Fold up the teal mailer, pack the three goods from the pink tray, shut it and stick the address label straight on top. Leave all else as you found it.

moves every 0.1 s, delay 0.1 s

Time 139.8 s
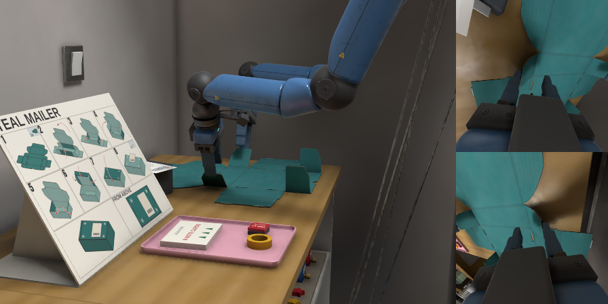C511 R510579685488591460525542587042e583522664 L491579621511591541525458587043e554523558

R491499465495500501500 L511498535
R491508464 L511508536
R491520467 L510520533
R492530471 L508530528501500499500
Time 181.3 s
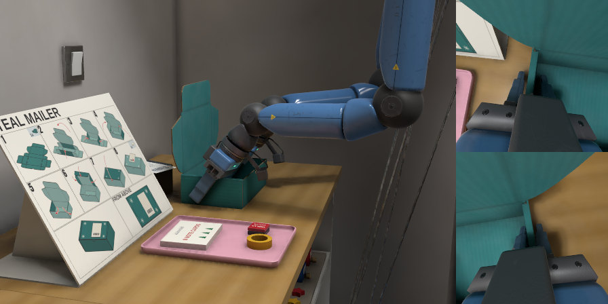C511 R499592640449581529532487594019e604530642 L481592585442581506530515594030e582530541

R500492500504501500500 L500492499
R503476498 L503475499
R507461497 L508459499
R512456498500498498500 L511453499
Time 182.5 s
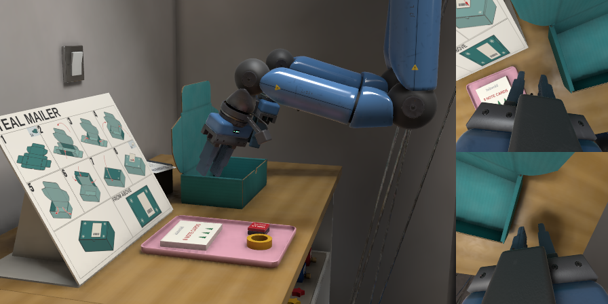C511 R519572649477597507470486594025e611530644 L488573560465592515580522556031e585530540

R505501504500495495500 L490511458488531490540
R500501500 L490511458488531491540
L491510457488531491527
L492510457488530490500
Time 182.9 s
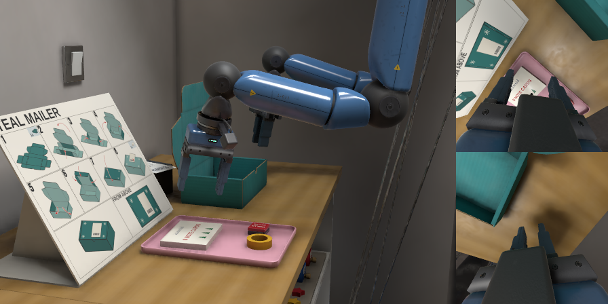C511 R521572651483598505461489591025e610530644 L484577541485598510598514510072e570529539

L492509461488528491500
L495505476493518495500
L498502492497506498500
hold
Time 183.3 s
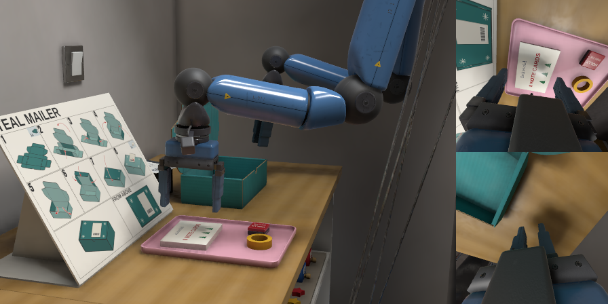C511 R521572651483598505461488591025e610530644 L481580528497600501597503476094e562528538

hold
hold
hold
L500499500
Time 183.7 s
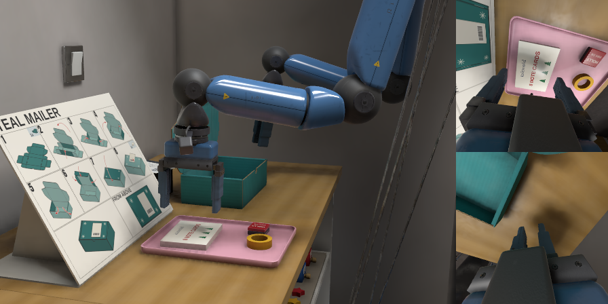C511 R522572651483598505461488591025e610530644 L481580528498600500597502476094e562528538

R502499499 L501499499
hold
R501499499
L501500500
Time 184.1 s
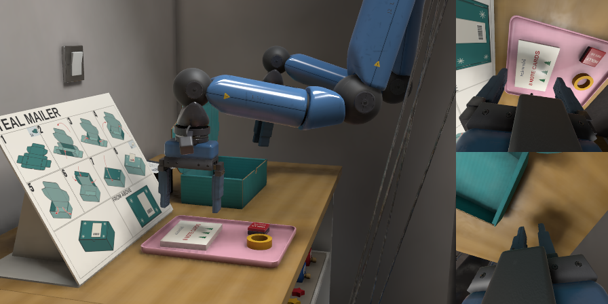C511 R522572651483598505461488591025e610530644 L481580528497600500597502476094e562528538

hold
L500502499
L502514498500500499500
L504525497500500498500
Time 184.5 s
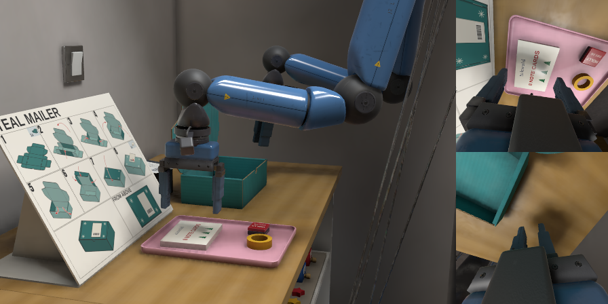C511 R522572651483598505461488591025e610530644 L482583527498600500597502476094e562528538

L503523497500500498500
L501515499
L500508500
L500505500
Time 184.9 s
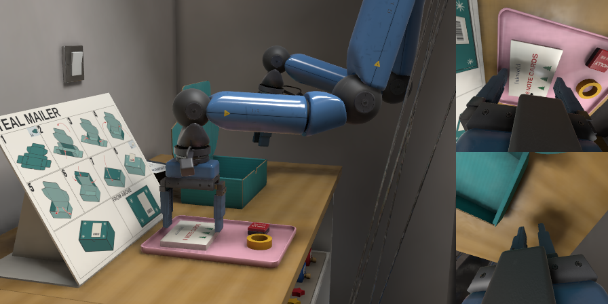C511 R522572650483598505461488591025e610530644 L483590527500600500597500476094e562528537

L500506500
L500508500500500500492
L500507500
L500505500
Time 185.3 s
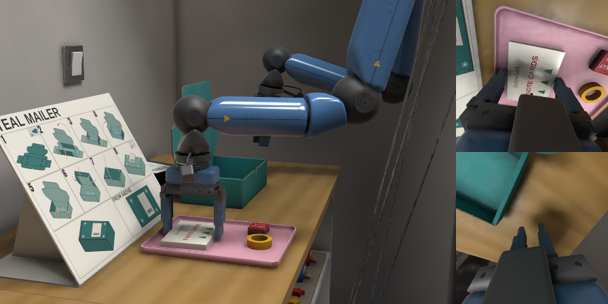C511 R522572651483598505461488591025e610530644 L483594527500600500597500476092e561527537

hold
hold
hold
L500500500
L500493500
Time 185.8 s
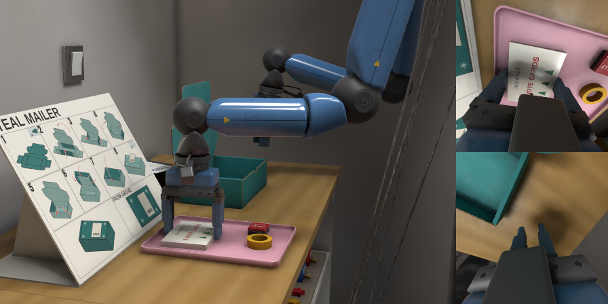C511 R522572651483598505461488591025e610530644 L482594526500600500597500476089e561527537

L500483500
L500471500
L501465500
L501476500
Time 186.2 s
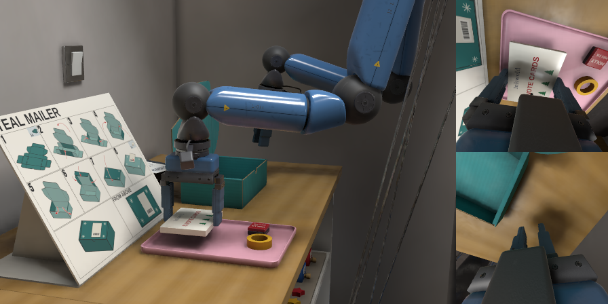C511 R522572650483598505461488591025e610530644 L482583526500600500597500476089e562528537

L500492500
L500499500
hold
L501499504
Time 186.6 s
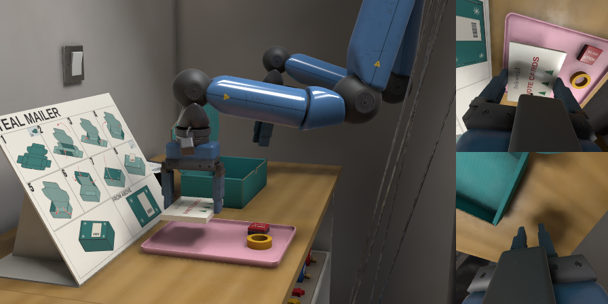C511 R522572650483598505461488591025e610530644 L483581526500600500597500476089e562528537

L504493525
L509487547500501500500
L512485557500502500500
L512486558
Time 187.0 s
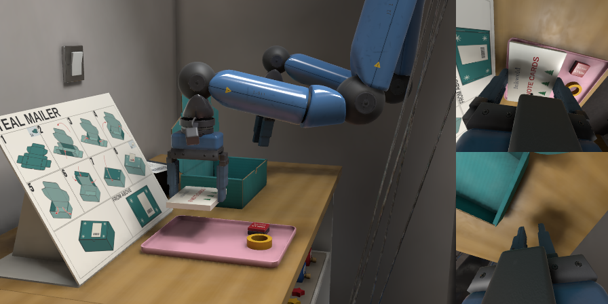C511 R522572650483598506461488591025e610530644 L486576543500600500597500475089e565528541

L512486558501501500500
L512488558501501500500
L512492558501501500500
L512495559501502499500
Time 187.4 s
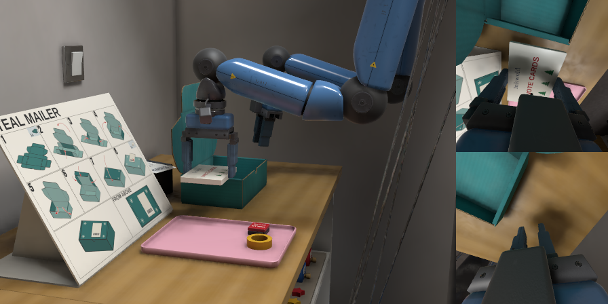C511 R522572650483598506461488591025e610530644 L491571569499600500596501473089e566528546

L513498560
L513501560500501500500
L512502560500501500500
L512502560501501500500
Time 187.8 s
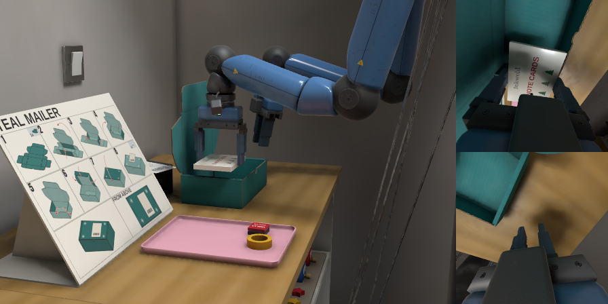C511 R522572651483598505461488591025e610530644 L496571595500600499596500471089e563527553

L513501559501502500500
L512504555
L507516534
L502530512
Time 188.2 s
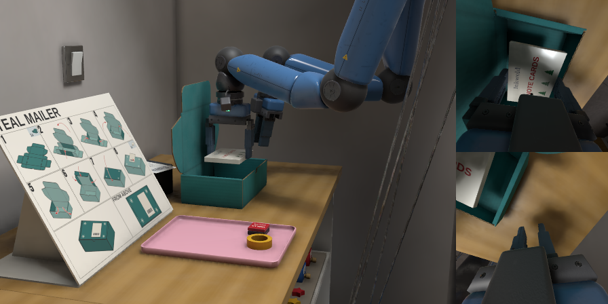C511 R522572651483598505461488591025e610530644 L501575616500600499595500470089e560524562

L500538501
L500538499
L500531499
L500523500500500500510
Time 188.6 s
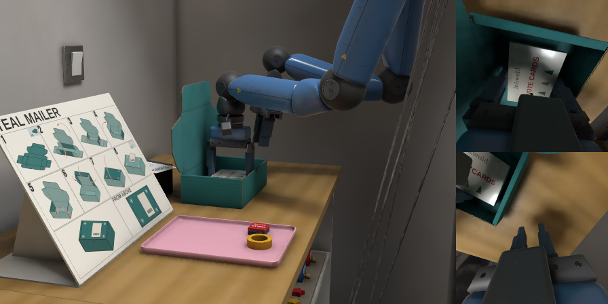C511 R522572650483598506461488591025e610530644 L501591616500600500595500470089e560524562

L500513500
L500506500
hold
hold
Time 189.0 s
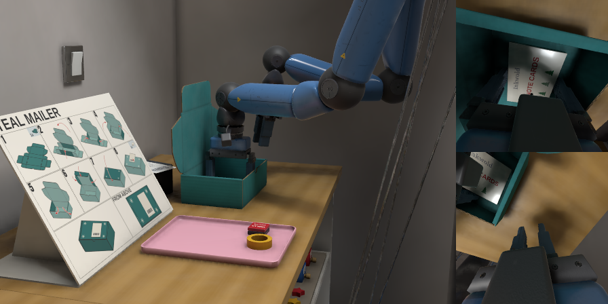C511 R522572651483598505461488591025e610530644 L501595616500600500595500470094e559524563

hold
L500499500
L500495500
L500488500
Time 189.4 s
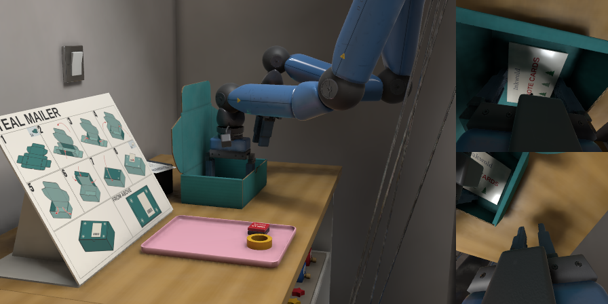C511 R522572651483598505461488591025e610530644 L501594616500600500595500470094e559524563

L501473500
L501460500
L500455500
L501457495500499500481
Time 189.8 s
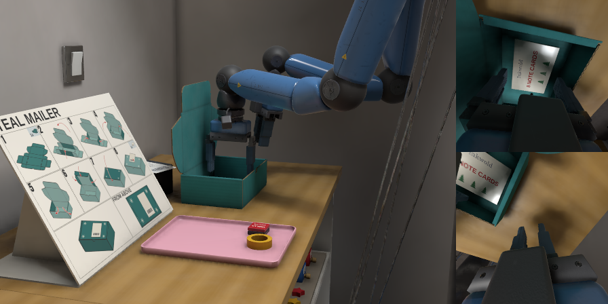C511 R522572651483598505461488591025e610530644 L501579616500600500595500470094e560524562

L503473472500493500500
L506490446500487499500
L507498433500484499500
L507499431500483500500
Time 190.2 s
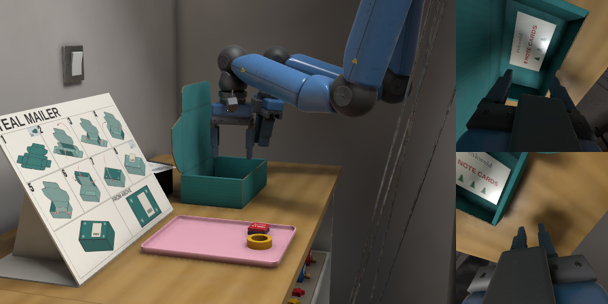C511 R522572651483598505461489591025e610530644 L503571597500600501599500486075e567528552

L508499432499483500500
L508499433499483500495
L508501434499483500500
L509504434499483500500
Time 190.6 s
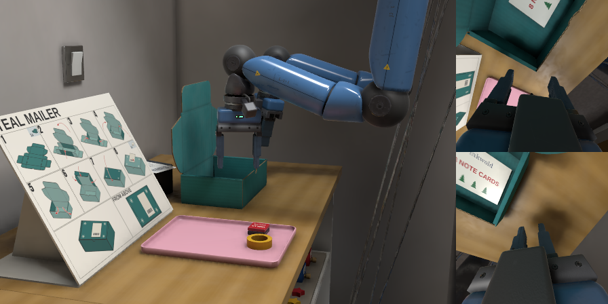C511 R522572650483598505461488591025e610530644 L506571568499600501599500511070e580530542

L510508433499483500500
L510512433499483500500
L511513434499483500500
L512514434499483499500
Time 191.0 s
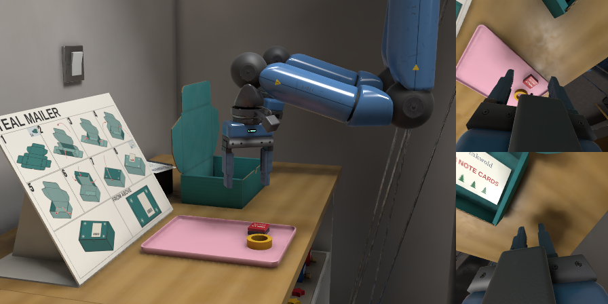C511 R522572650483598505461488591025e610530644 L510575540499600501593500536070e590530540

L511514435499483500500
L510513439499484500500
L507509462499490500500
L503504486
